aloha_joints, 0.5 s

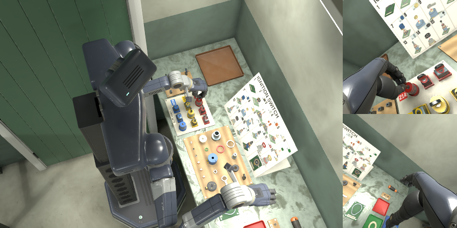R joints 92 80 -47 103 85 -97 5, 381 -446 444, 0 0 -100, 100 0 0, 96, tips 15 -12 123, 21 106 124, 4 106 125, -13 107 122, -28 104 102. L joints -3 -14 1 114 -2 -60 5, 405 185 95, 5 -2 -100, -100 -3 -5, 1, tips 15 -38 123, 23 -54 126, 6 -54 126, -10 -43 56, -22 -42 51. Torso joints 708. Base. Camera 23 -690 1838, 11 42 -90, 96 -29 -2
[-0.054, -0.245, 0.009, 1.998, -0.035, -1.053, 0.089, 0.01, 0.015, -0.038, 0.123, 0.023, -0.054, 0.126, 0.006, -0.054, 0.126, -0.010, -0.043, 0.056, -0.022, -0.042, 0.051, 1.609, 1.402, -0.818, 1.792, 1.484, -1.697, 0.079, 1.00, 0.015, -0.012, 0.123, 0.021, 0.106, 0.124, 0.004, 0.106, 0.125, -0.013, 0.107, 0.122, -0.028, 0.104, 0.102, 0.708, 0.000, 0.000, 0.000]

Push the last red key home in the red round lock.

[-0.054, -0.257, 0.008, 1.973, -0.037, -1.017, 0.091, 0.00, 0.015, -0.047, 0.120, 0.022, -0.049, 0.124, 0.006, -0.049, 0.123, -0.010, -0.043, 0.056, -0.022, -0.042, 0.051, 1.609, 1.402, -0.818, 1.793, 1.485, -1.697, 0.079, 1.00, 0.015, -0.012, 0.123, 0.021, 0.106, 0.124, 0.004, 0.106, 0.125, -0.013, 0.107, 0.122, -0.028, 0.104, 0.102, 0.708, 0.000, 0.000, 0.000]
